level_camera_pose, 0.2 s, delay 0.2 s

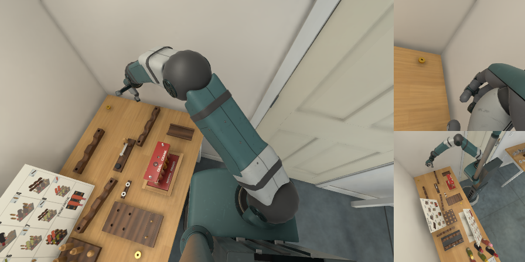R -301 690 528, -2 99 -13, -57 9 82, 19, tips 16 23 107, 17 71 108, 6 44 74. Base. Head 4 64. Camera 929, 0 90 44, 100 0 0
R425672382498599487443509582019t500500500i500500500m500500500 B500500500 E500500

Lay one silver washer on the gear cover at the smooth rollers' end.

R423691387500600499432500573020
